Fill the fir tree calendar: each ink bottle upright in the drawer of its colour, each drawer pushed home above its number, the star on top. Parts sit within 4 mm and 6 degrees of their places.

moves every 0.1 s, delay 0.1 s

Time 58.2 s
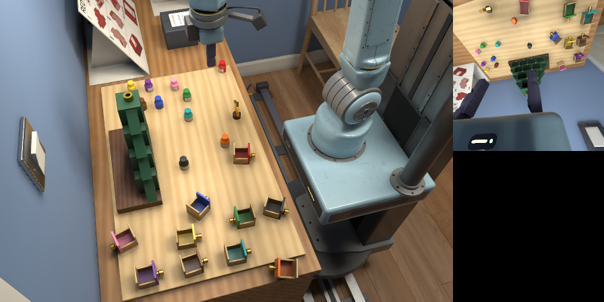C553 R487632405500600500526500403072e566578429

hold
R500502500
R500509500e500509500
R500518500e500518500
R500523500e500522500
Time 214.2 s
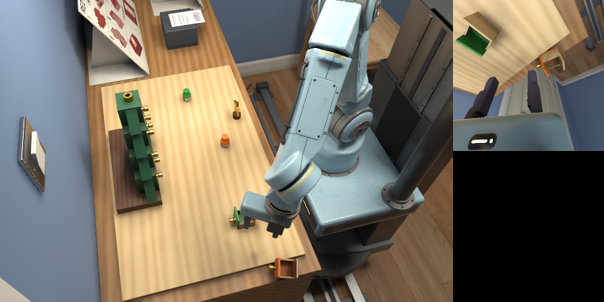C553 R524698342493599493597505476053e549602409

R531505476506484500500
R523508480505487500500
R513509488503492500500
R505507496501496500500
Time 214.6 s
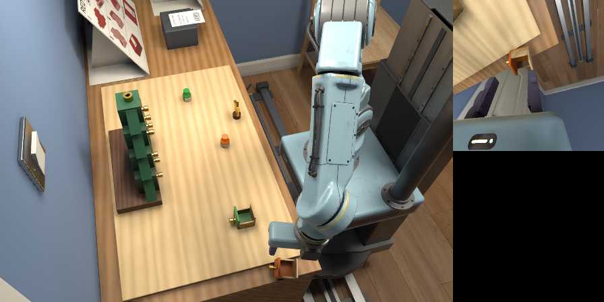C553 R535701332494600500600506497053e546605400

hold
R500501500
hold
hold
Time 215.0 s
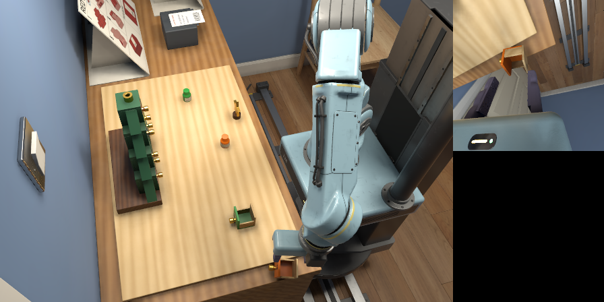C553 R536702332493600500600507499053e546605399

R499506499
R499512498499501500500
R499520497498502501500
R498523498497502502500
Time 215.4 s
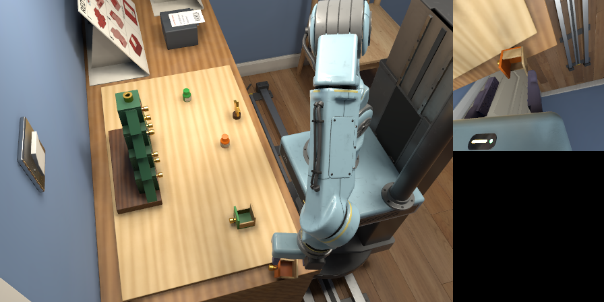C553 R536707331493600498600507498053e545607397

R498519498
R498511500499501500494
R498505500
R496502500
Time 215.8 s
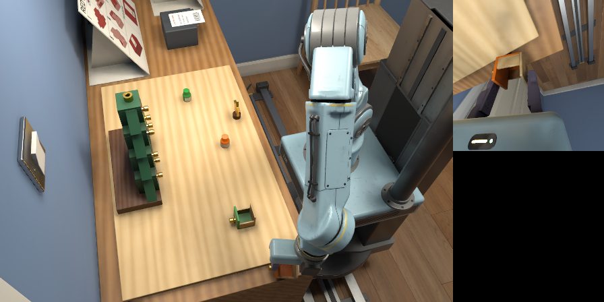C553 R535713331492600497600508496047e543608394

hold
hold
R500500500500500500492
hold
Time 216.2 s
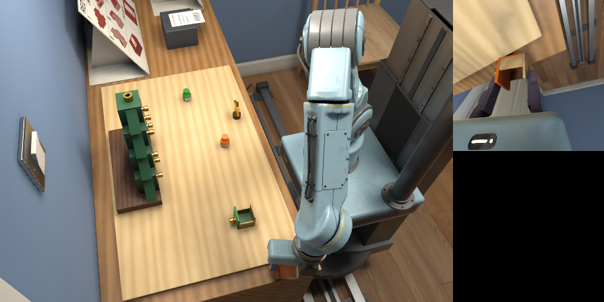C553 R534713331492600497600508496044e542609394

hold
hold
R500499500500500500495
R500493500500501500500
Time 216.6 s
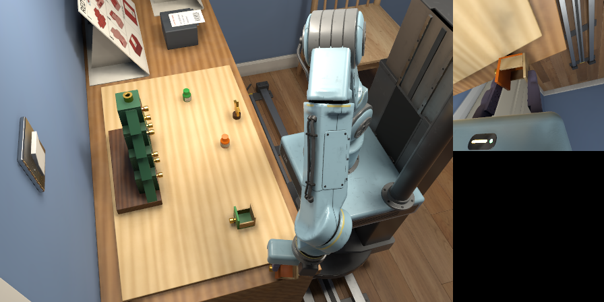C553 R534713331492600497600508496043e542608394

R500485500500503500500
R501475500498508500500
R500468501497512500500
R495470505497512500500
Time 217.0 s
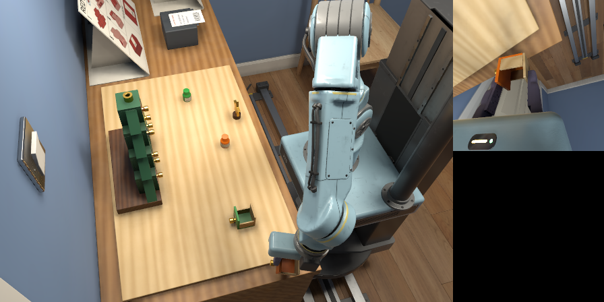C553 R534703331492600495599508485043e547605400

R487477509498512499500
R476486518497514499500
R468493524497516500500
R464496528497517501500
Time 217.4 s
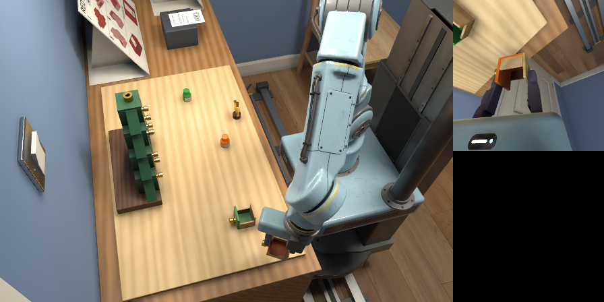C553 R525696338491599493593506464043e550602408

R463499529496517501500
R466500532496517501500
R468500534497518501500
R471499536497518501500
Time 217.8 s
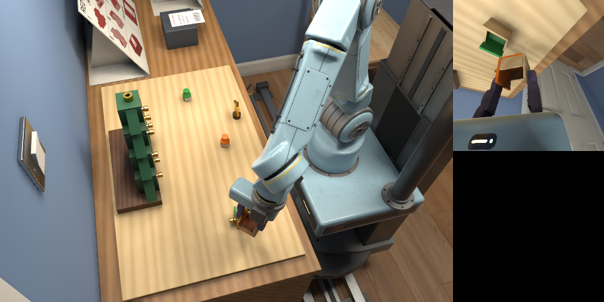C553 R509696352487599490581504441043e552600415

R474500539496517501500
R478500541496517502500
R481500542497517502500
R483500543498517502500
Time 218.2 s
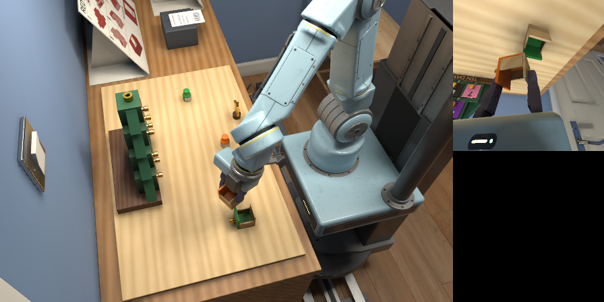C553 R499696369482598488562502422043e557598421

R485502543498517503500
R488505539498516503500
R490509533498514502500
R493517521498512502500
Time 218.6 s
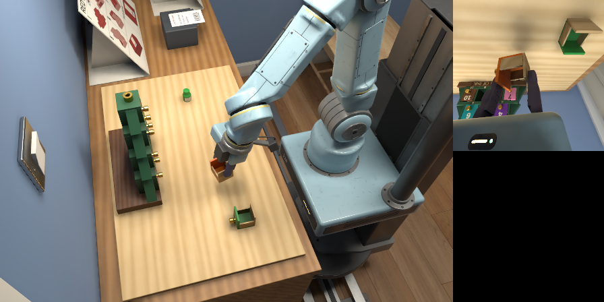C553 R493699388476597490540501408043e560597425

R496524509499511502500
R498526502499510502500
R499524501499508502500
R501517500500505501500
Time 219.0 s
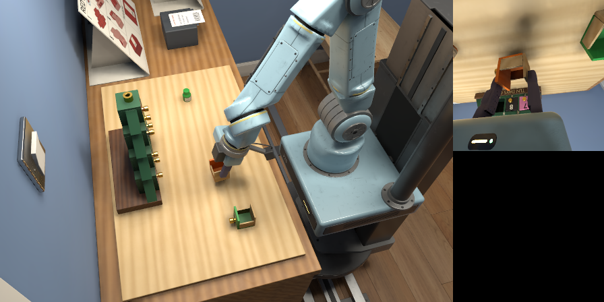C553 R492708389472596492528500404043e553598422

R501510499
R500504500
R500502500
hold
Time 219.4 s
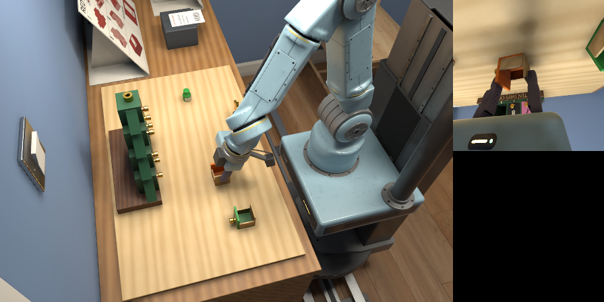C553 R493711389472596493526500404043e551599421

hold
R500500500500500500500
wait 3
R500500500500500500510
R500500500500500500509
hold
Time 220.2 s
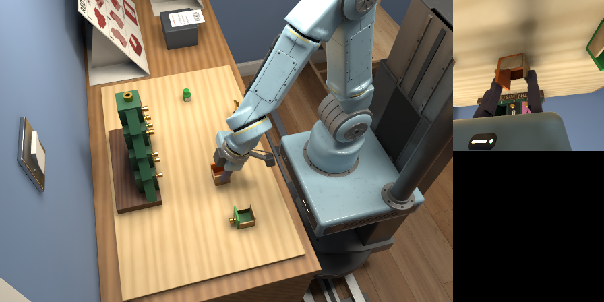C553 R493711389471596493526500403048e552599421

hold
hold
R501499498
R502496498
R503489499
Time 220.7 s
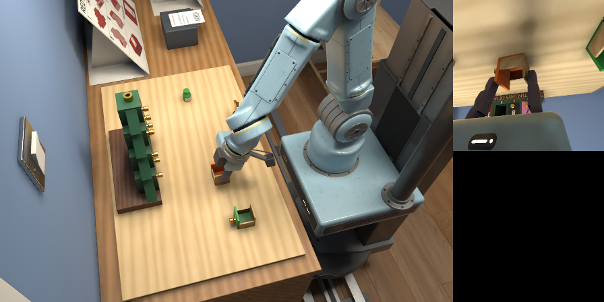C553 R493710388472596493526500403052e552599421

R504482502500498499500
R503477504500492498500
R501476508500487498476
R496482513501484498500
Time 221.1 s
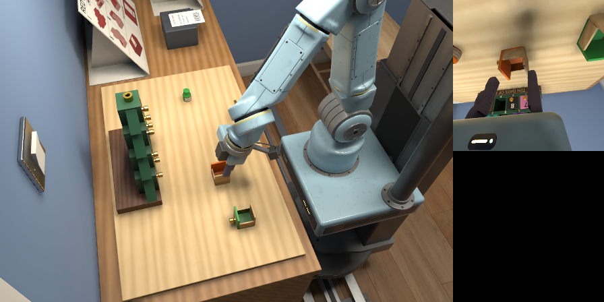C553 R494701390474596490536500407051e561597426

R491489517501483497500
R488495518501483497500
R489497520501482498500
R491498522502482498500
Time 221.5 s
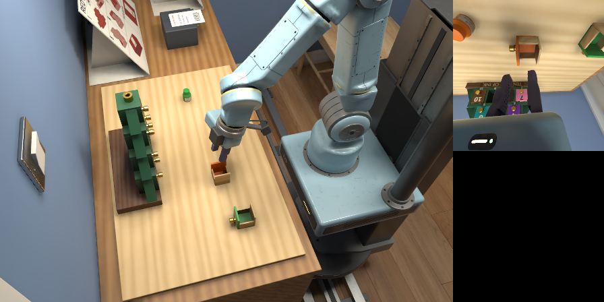C553 R490698397480597486556500417028e560597428

R494499523502482498500
R499499523502482498500
R504499524502482498500
R509499523502482499500
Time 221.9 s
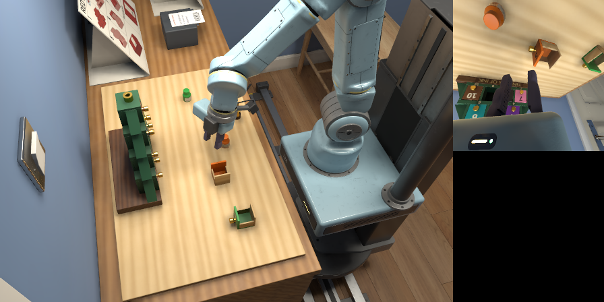C553 R489697409488598484578500437028e559597430

R512499522502482499500
R514501521502483499500
R514505520502483498500
R511509516502484499500
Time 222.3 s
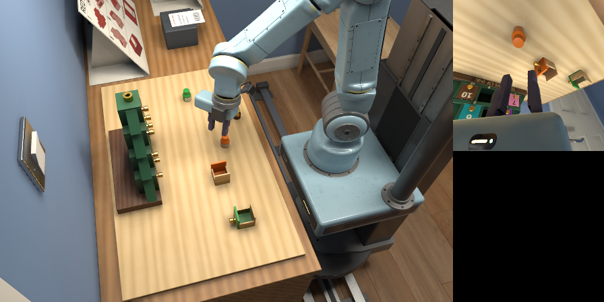C553 R494697417493599485590500457028e562596431

R508511511502486499500
R505509506502491499500
R502506502501495500500
R500503500
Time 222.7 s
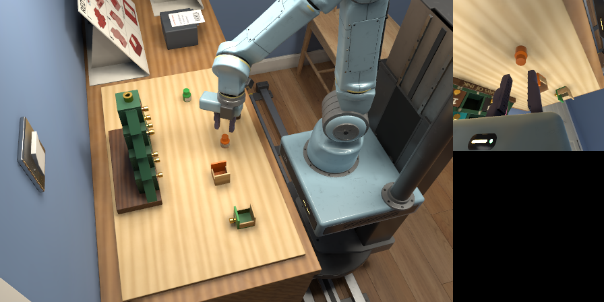C553 R497701421496599486596500473028e561597432

hold
R500500500
hold
R500502500
R500506500
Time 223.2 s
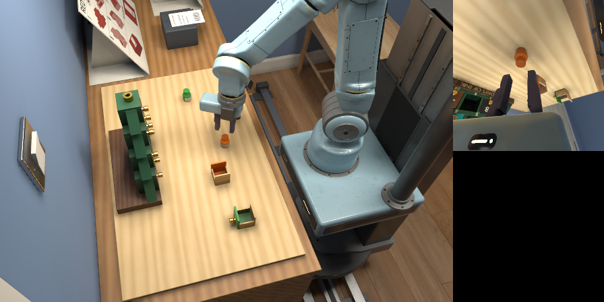C553 R497702421496599486597500474028e560597432

R500512499
R500518499
R500519499
R500514500
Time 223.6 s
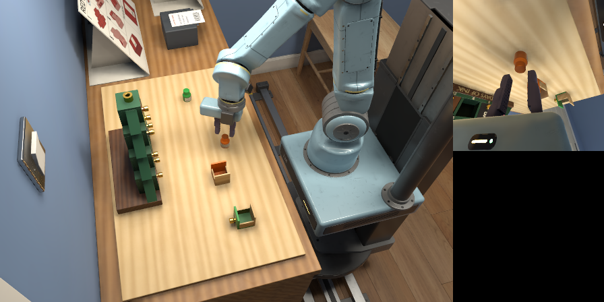C553 R497708421496599486597500474028e554598432

R499508501500499500494
R497504501
R496501501
hold
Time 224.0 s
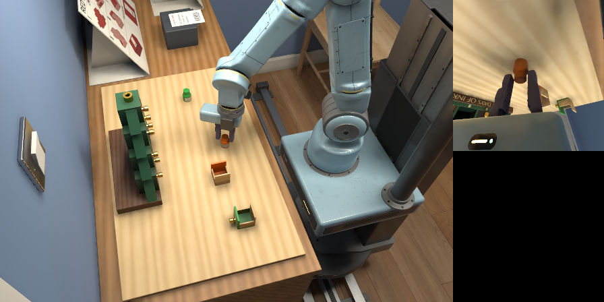C553 R496711421497599486597500475022e552598433

R499500500
R500500500500500500492
R500500500
hold
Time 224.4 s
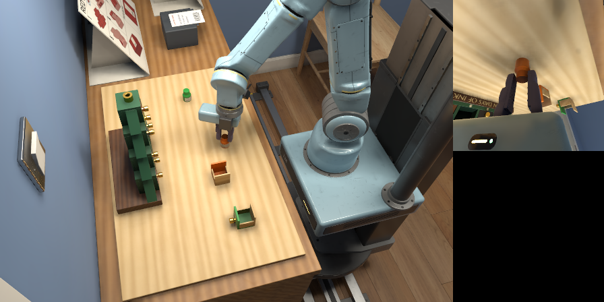C553 R496711421497599486597500475018e551598433

hold
R500500500500500500496
R500495500
R500488499500498500500
R500481493500493500500
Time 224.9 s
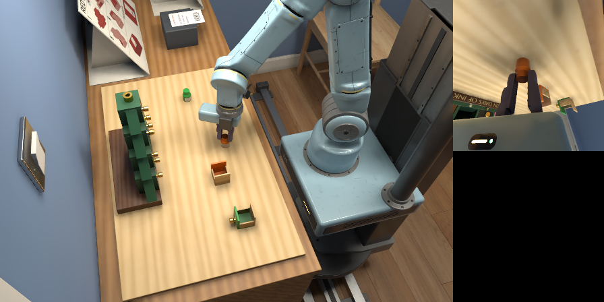C553 R496708421497599486597500476017e554598432

R499477486500488500500
R498478478500485500500
R498483472500483500500
R497488467500483500500
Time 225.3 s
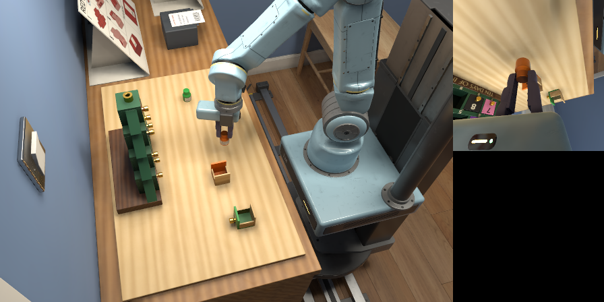C553 R495700414499599486600500494017e558597430

R497490466500484500500
R497493468500485500500
R498496472500486500500
R499499479500489500500
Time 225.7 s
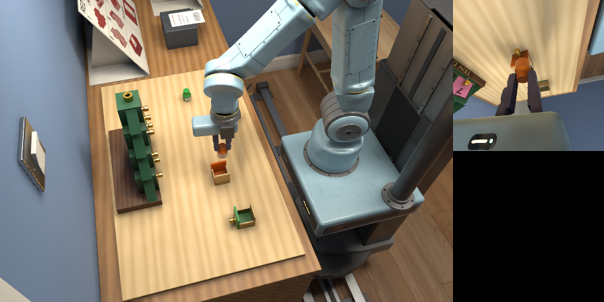C553 R494696400502599487598500518017e555598428

R499501487499494500500
R499502494499497500500
hold
hold
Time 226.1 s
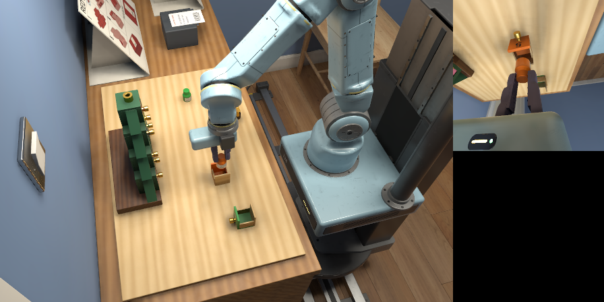C553 R494697394504599486596500527017e553598427

R499508500
R498517500
R498525500
R499527500
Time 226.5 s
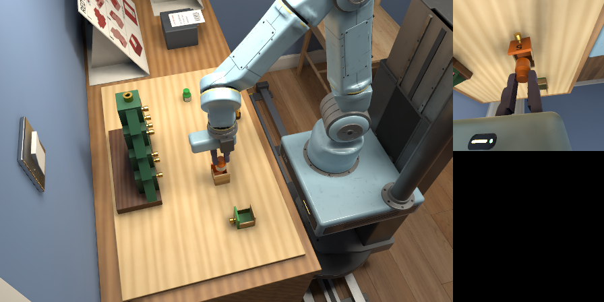C553 R493702394504599486596500527017e548599427

R500521500
R500512500
R500505500
R500502500500500500510
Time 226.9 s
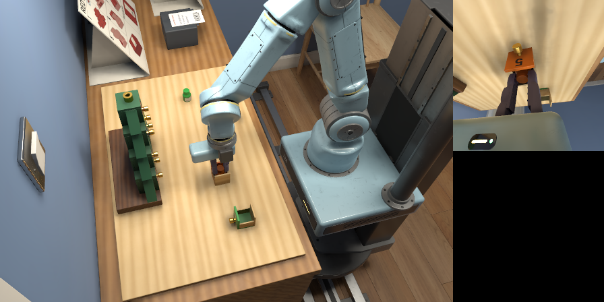C553 R493710394503599486596500527017e543601427

R501500500500500500508
R500500500
hold
hold
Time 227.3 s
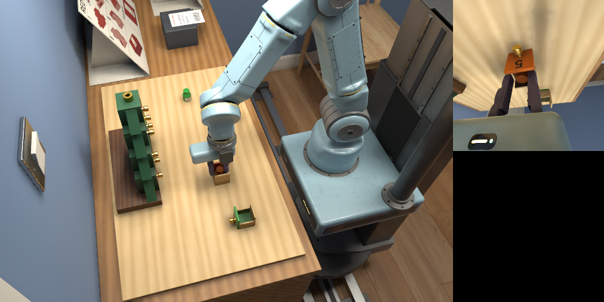C553 R493710394503599486596500527026e543601427

R501498500
R502496501
R502493501
R501491501498500499500
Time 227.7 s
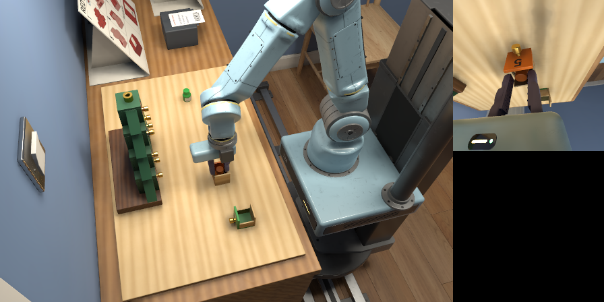C553 R494708395503599486596500527026e545600427

R499490504494501498500
R497492509490502497500
R497497513487502496500
R497502515485502496500
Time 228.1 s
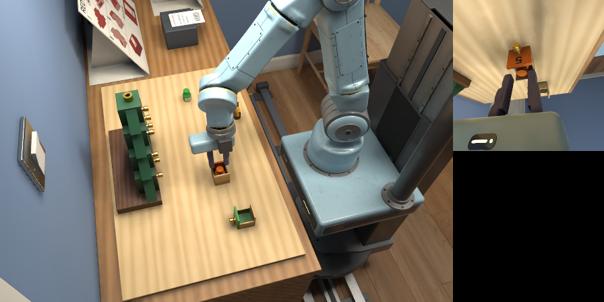C553 R493705398507596473597500525026e546600431

R497505514486503497500e488504520
R497506513488503497500e487505519
R497504509491502498500
R498503505494501499500
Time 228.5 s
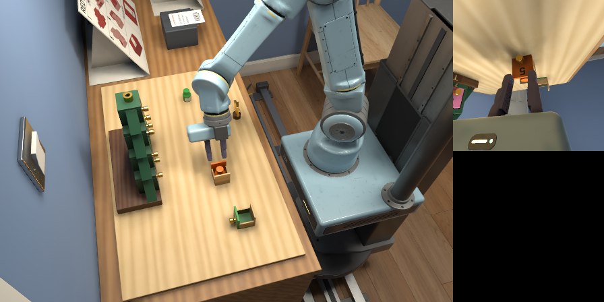C553 R492707404509589456598500521026e542601438

hold
hold
hold
hold
R501504499
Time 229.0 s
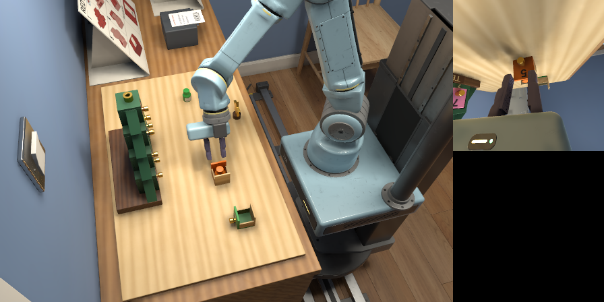C553 R491707404510588454598500521026e541602439

R501509498
R501515497
R501518498
R500515499
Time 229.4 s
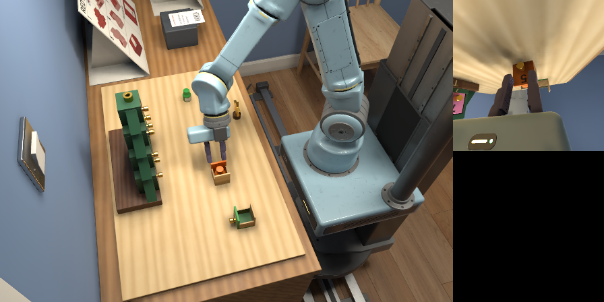C553 R492712403510588454598500521026e536604440

R499509500500500500490
R498504499
R496502499
R496501499
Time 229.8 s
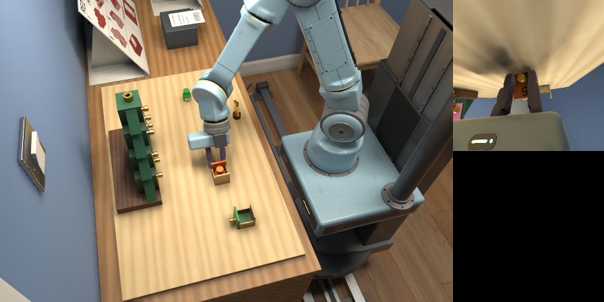C553 R491716403510588454598500521015e533605441

hold
hold
R500500500500500500484
hold
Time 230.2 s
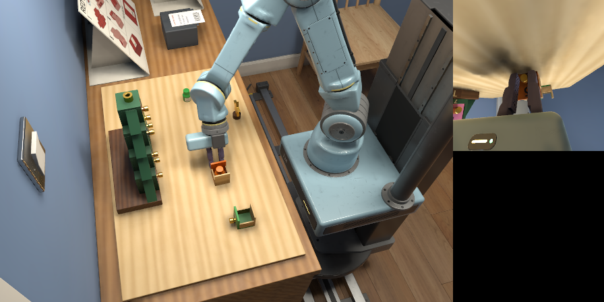C553 R490716403510588454598500521016e533605441

hold
hold
hold
hold
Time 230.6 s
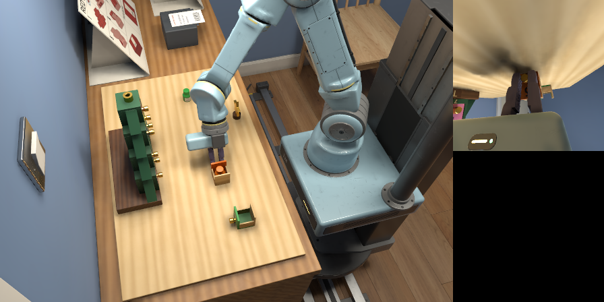C553 R490716403510588454598500521011e533605441

R500499500
R500495500500502500500
R499491500500506500500
R498489500500511500500
